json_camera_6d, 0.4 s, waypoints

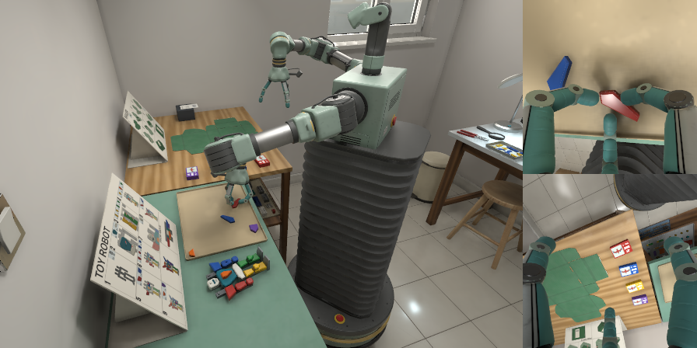R 79 -342 1358, 2 85 53, -55 45 -70, 142, tips 0 -82 147, 71 41 147, -71 41 147. L -108 117 1184, -12 96 26, -59 -28 76, 30, tips 0 24 133, 20 -12 133, -20 -11 132. Base. Camera 748, -1 -84 -54
{"right": {"position": [0.079, -0.342, 1.358], "rotation": [0.833, 0.284, -0.474, -0.552, 0.452, -0.700], "gripper": 0.142, "thumb": [0.000, -0.082, 0.147], "index": [0.071, 0.041, 0.147], "middle": [-0.071, 0.041, 0.147]}, "left": {"position": [-0.108, 0.117, 1.184], "rotation": [-0.800, 0.066, -0.597, -0.589, -0.282, 0.758], "gripper": 0.030, "thumb": [0.000, 0.024, 0.133], "index": [0.020, -0.012, 0.133], "middle": [-0.020, -0.011, 0.132]}, "base": [0.000, 0.000, 0.000]}

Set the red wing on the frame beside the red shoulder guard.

{"right": {"position": [0.079, -0.343, 1.358], "rotation": [0.833, 0.284, -0.474, -0.552, 0.453, -0.700], "gripper": 0.142, "thumb": [0.000, -0.082, 0.147], "index": [0.071, 0.041, 0.147], "middle": [-0.071, 0.041, 0.147]}, "left": {"position": [-0.108, 0.127, 1.189], "rotation": [-0.800, 0.066, -0.596, -0.588, -0.283, 0.758], "gripper": 0.030, "thumb": [0.000, 0.024, 0.133], "index": [0.020, -0.011, 0.133], "middle": [-0.020, -0.011, 0.132]}, "base": [0.000, 0.000, 0.000]}
